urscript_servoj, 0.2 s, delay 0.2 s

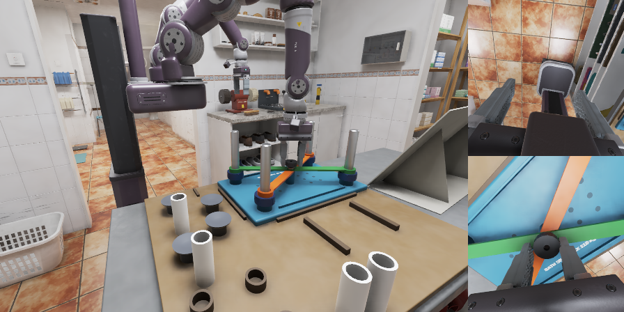R joints 36 49 13 115 -1 4 -97, 323 -381 951, -1 1 -100, -88 48 1, 41. L joints -1 22 15 104 0 39 1, 438 180 1137, 0 0 -100, 0 -100 0, 94. Torso joints 874. Base. Camera -108 -884 1192, 40 86 -32, 90 -43 -2
servoj([0.6308, 0.8636, 0.2232, 1.9985, -0.0134, 0.0669, -1.6871]) # right
rq_move(143) # right
servoj([-0.0219, 0.3791, 0.2661, 1.8230, -0.0004, 0.6747, 0.0221]) # left
rq_move(0) # left
set_torso([0.874])
set_base([0.000, 0.000, 0.0000])

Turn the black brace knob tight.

servoj([0.6515, 0.8432, 0.2455, 2.0304, 0.0176, 0.0240, -1.7392]) # right
rq_move(147) # right
servoj([-0.0221, 0.3722, 0.2676, 1.8300, 0.0000, 0.6712, 0.0220]) # left
set_base([0.000, 0.000, 0.0008])
